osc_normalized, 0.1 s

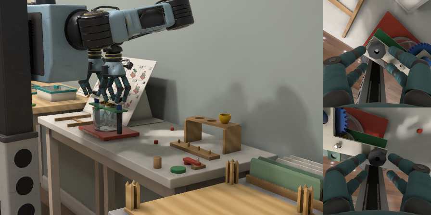R 318 -6 154, 1 -2 -100, 7 -100 2, 38, tips 19 -27 131, 19 27 131, -19 27 131, -19 -26 131. L 359 173 155, 0 2 -100, 43 -90 -2, 39, tips 18 27 131, 19 -27 131, -19 -27 131, -19 26 131. Base. Camera -755 -1329 430, 69 70 -18, 71 -70 0

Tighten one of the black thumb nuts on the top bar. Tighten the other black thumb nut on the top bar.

[0.013, -0.020, 0.003, 0.001, 0.000, 0.336, 0.32, 0.000, 0.000, 0.000, 0.000, 0.000, 0.000, 0.000, 0.000, 0.000, 0.000, 0.000, 0.000, 0.020, -0.016, 0.001, 0.000, 0.001, 0.333, 0.31, 0.000, 0.000, 0.000, 0.000, 0.000, 0.000, 0.000, 0.000, 0.000, 0.000, 0.000, 0.000, 0.000, 0.000, 0.000]
